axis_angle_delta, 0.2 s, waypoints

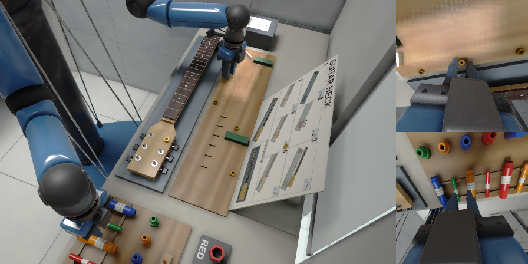R 373 -425 83, 0 0 -100, -1 -100 0, 23. L 504 230 36, 0 0 -100, -41 -91 0, 23. Base. Camera 631 -537 742, -16 55 -82, 94 33 3

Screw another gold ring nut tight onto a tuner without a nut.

right position: 0.0 0.0 0.0; rotation: -0.08 1.00 0.04 0.1
left position: 0.0 0.0 -1.2; rotation: -0.13 -0.99 -0.04 0.1
base: 0.0 0.0 0.0
